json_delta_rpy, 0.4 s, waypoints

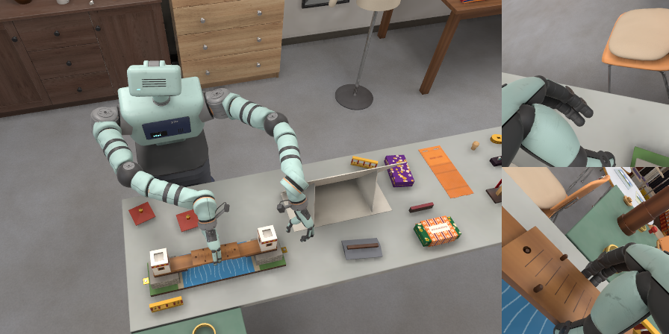R 678 88 98, 0 -2 -100, 100 -1 0, 53, tips 13 8 104, 18 74 105, 4 74 105. L 727 363 194, 4 -38 -92, -62 -73 27, 42, tips 13 -12 104, 18 -66 105, 3 -66 105. Base. Camera 1390 32 1445, -61 16 -78, 25 97 0

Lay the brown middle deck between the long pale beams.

{"right": {"position": {"x": -0.2, "y": 0.4, "z": -1.1}, "grip": 0.68, "thumb": {"thumb_x": 0.0, "thumb_y": -1.6, "thumb_z": 0.1}, "index": {"index_x": -0.4, "index_y": 1.5, "index_z": 0.0}, "middle": {"middle_x": -0.3, "middle_y": 1.0, "middle_z": -0.2}}, "left": {"position": {"x": -0.1, "y": -0.1, "z": 0.1}, "thumb": {"thumb_x": 0.1, "thumb_y": 0.3, "thumb_z": 0.0}, "index": {"index_x": 0.0, "index_y": -0.2, "index_z": 0.0}, "middle": {"middle_x": -0.1, "middle_y": 0.0, "middle_z": 0.1}}, "base": {"forward": 0.0, "left": -0.1, "turn_left": 0.0}}
